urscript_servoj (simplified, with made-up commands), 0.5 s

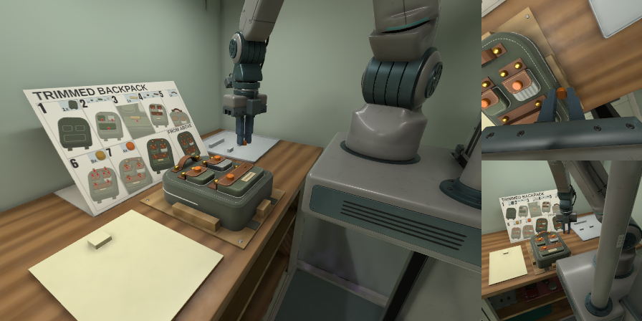R joints -69 32 -63 138 51 37 -12, 379 86 134, 1 0 -100, -38 -93 0, 16. Torso joints 556. Base. Camera 94 587 324, 46 -79 -40, -86 -51 3
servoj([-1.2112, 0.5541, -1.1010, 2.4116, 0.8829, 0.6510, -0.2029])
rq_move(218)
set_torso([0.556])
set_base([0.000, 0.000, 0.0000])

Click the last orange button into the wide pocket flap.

servoj([-1.4495, 0.4769, -1.0498, 2.4549, 0.8051, 0.5882, -0.2788])
rq_move(239)
set_base([0.000, 0.000, -0.0001])
